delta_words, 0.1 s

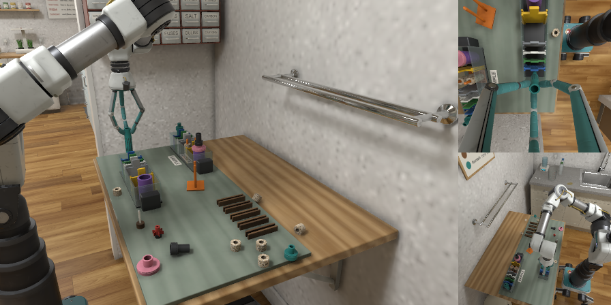R -352 377 1132, 0 100 0, -100 0 7, 18, tips 0 -16 199, 12 9 199, -14 6 199. Base. Camera 1332, 0 38 93, 100 0 0

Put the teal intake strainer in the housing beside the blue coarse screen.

R down 20 tipnear 1 tipleft 1 close 15t500514496i483487492m519492493 B500500500
